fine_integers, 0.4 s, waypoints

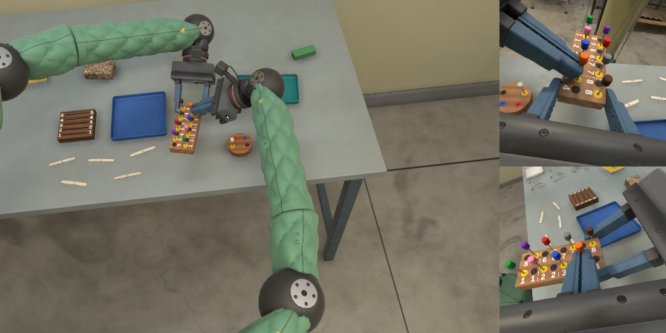R 843 362 155, -51 70 -50, 81 59 1, 1. L 846 391 128, -69 -51 -50, -59 80 0, 60. Camera 407 -262 1074, 37 37 -85, 68 -73 -2
84288,36209,15462,-9701,-19186,-5671,129,84569,39097,12753,6625,-20172,3841,5974

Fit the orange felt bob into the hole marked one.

84501,34880,16998,-9696,-19188,-5676,302,84562,39090,12777,6619,-20147,3846,4973
